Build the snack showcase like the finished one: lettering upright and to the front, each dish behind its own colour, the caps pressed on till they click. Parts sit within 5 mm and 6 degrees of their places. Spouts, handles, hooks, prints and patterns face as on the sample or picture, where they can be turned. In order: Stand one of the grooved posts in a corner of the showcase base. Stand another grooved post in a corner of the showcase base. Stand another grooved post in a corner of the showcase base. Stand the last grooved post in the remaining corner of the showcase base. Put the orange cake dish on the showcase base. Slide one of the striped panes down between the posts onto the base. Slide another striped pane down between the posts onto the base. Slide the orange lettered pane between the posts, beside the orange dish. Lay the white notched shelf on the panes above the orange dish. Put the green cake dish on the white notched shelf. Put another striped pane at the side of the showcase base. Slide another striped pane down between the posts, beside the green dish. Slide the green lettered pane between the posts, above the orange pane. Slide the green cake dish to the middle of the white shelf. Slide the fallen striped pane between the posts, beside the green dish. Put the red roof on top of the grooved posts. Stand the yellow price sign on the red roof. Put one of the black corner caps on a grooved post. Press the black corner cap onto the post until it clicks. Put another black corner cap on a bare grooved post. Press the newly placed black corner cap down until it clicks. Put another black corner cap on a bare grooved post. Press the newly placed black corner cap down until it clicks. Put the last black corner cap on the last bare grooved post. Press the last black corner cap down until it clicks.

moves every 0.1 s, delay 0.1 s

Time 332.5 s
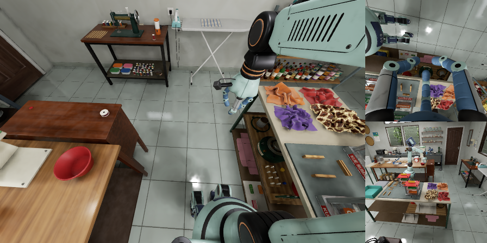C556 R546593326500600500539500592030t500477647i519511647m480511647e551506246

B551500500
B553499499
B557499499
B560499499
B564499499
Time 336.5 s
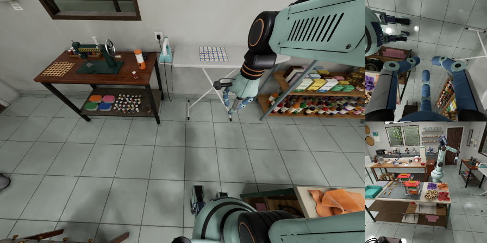C556 R546593326500600500539500592030t500477647i519511647m480511647e551506245

B518500486
B522500482
B527500478
B531499475
B535499472
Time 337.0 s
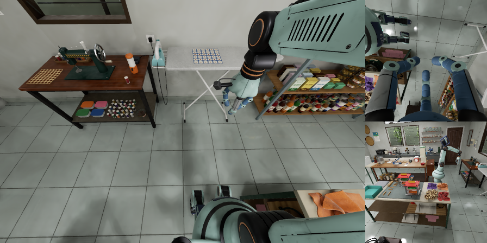C556 R546593326500600500539500592030t500477647i519511647m480511647e551506246

B539499468
B542499466
B546499462
B551499459
B553499457
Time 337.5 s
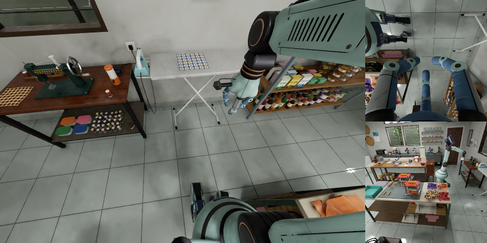C556 R546593326500600500539500592030t500477647i519511647m480511647e551506244

B555498455
B558498452
B561498451
B564497448
B567497446
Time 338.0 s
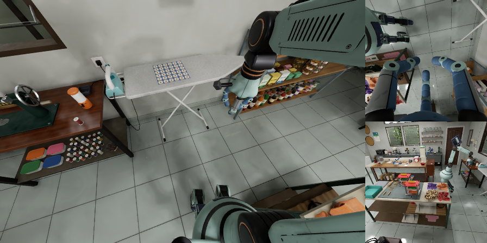C556 R547593326500600500539500592030t500477647i519511647m480511647e551506248

B568497445
B570497443
B570497442
B571497442
B573497441
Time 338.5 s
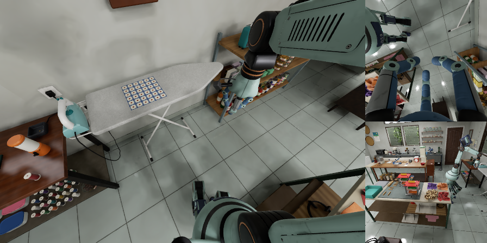C556 R547593326500600500539500592030t500477647i519511647m480511647e551506248

B574497440
B574496440
B574496440
B574496439
B574497440
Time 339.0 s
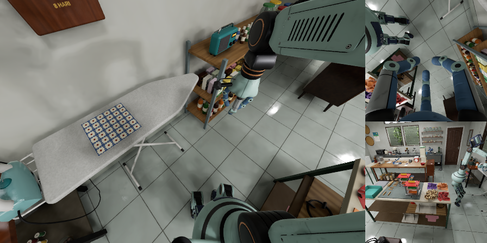C556 R546593326500600500539500592030t500477647i519511647m480511647e551506248

B573497441
B572497441
B571497442
B569497444
B566497446
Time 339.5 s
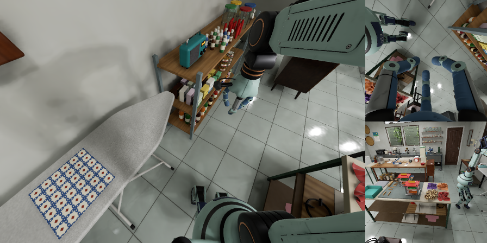C556 R547593326500600500539500592030t500477647i519511647m480511647e551506247

B566497446
B563498449
B561498450
B558498453
B554498456
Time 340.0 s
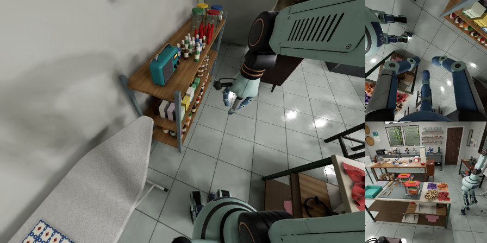C556 R547593326500600500539500592030t500477647i519511647m480511647e551506246

B551498459
B548499461
B545499463
B541499466
B537499470
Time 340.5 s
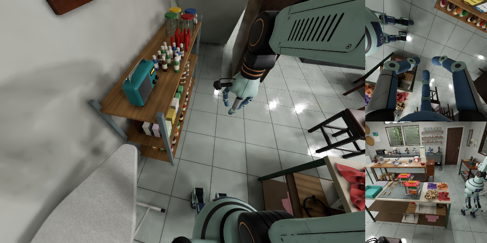C556 R547593326500600500539500592030t500477647i519511647m480511647e551506243

B533500473
B529500477
B524500480
B519500484
B515500488
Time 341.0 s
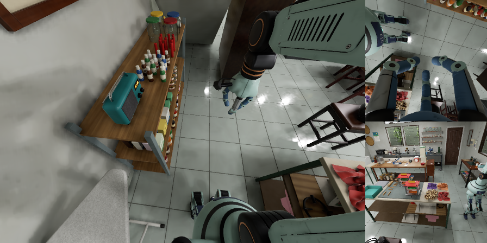C556 R546593326500600500539500592030t500477647i519511647m480511647e551506244

B511500491
B507500495
hold
hold
hold
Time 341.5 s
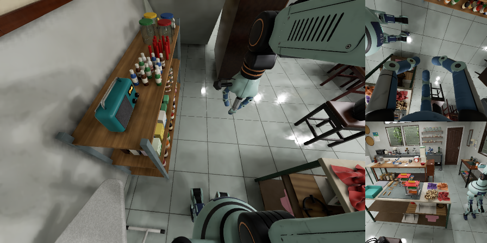C556 R546593326500600500539500592030t500477647i519511647m480511647e551506243

B502500499
B505500496
B510500492
B514499489
B518499486
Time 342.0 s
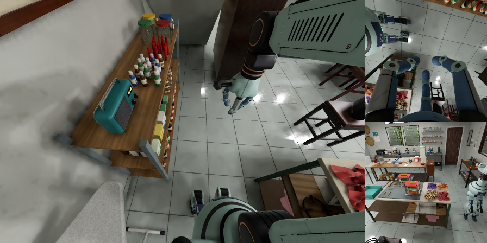C556 R546593326500600500539500592030t500477647i519511647m480511647e551506245

B522499482
B527499478
B531499476
B534498473
B538498469
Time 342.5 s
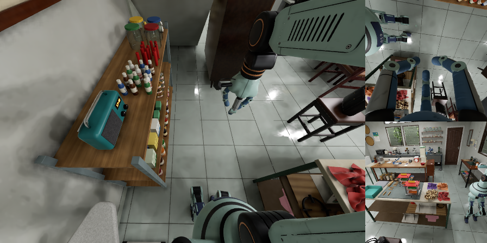C556 R547593326500600500539500592030t500477647i519511647m480511647e551506244

B542498466
B545497464
B549497460
B552497458
B555496456
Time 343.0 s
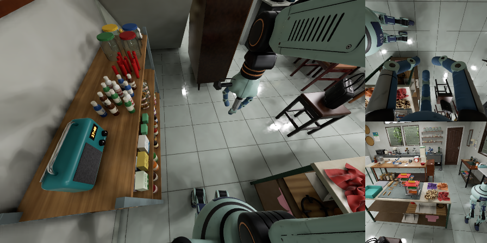C556 R546593326500600500539500592030t500477647i519511647m480511647e551506246

B559495453
B560496452
B564495449
B564495448
B568495445
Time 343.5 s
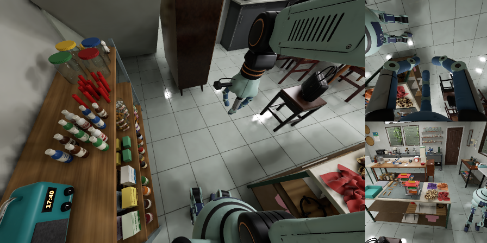C556 R547593326500600500539500592030t500477647i519511647m480511647e551506247

B570495443
B570494444
B572494442
B573494441
B574494440
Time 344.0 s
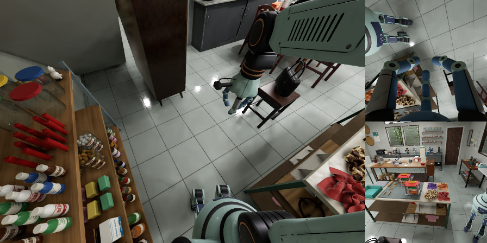C556 R546593326500600500539500592030t500477647i519511647m480511647e551506244

B574494441
B575494440
B574494440
B575494439
B574494440
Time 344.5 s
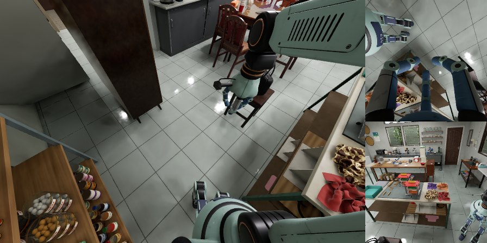C556 R547593326500600500539500592030t500477647i519511647m480511647e551506248

B574494440
B572494442
B571494443
B571494443
B569495444
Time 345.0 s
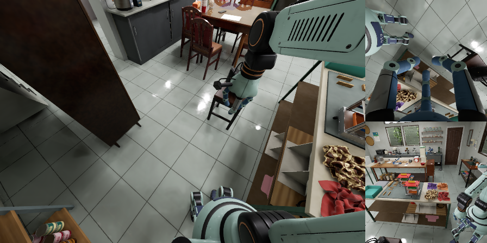C556 R547593326500600500539500592030t500477647i519511647m480511647e551506248

B565495448
B563495449
B560496451
B559496453
B556496456
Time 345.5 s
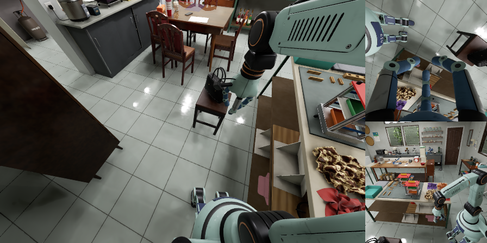C556 R547593326500600500539500592030t500477647i519511647m480511647e551506243

B553496457
B549497460
B547498462
B544498465
B539498468
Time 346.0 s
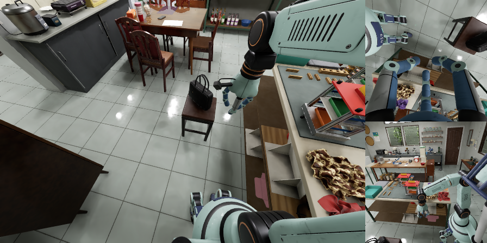C556 R546593326500600500539500592030t500477647i519511647m480511647e551506246

B535498472
B531498475
B528498478
B524499481
B520500484
